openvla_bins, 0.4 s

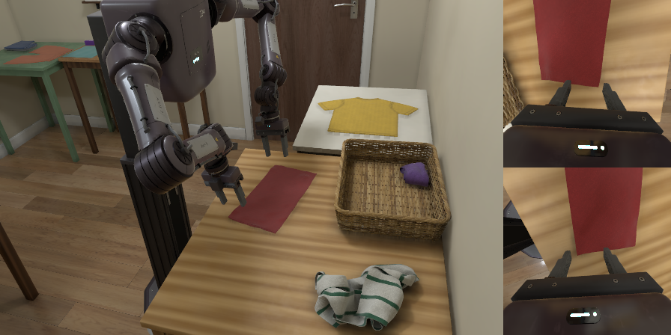R -56 101 1239, 31 78 54, 84 4 -54, 62. L 89 -52 1453, 18 93 33, -84 -3 54, 61. Base. Camera 820, -8 -84 -54

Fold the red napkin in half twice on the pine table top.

159 117 98 143 112 152 189 160 115 99 144 111 152 190 128 128 128
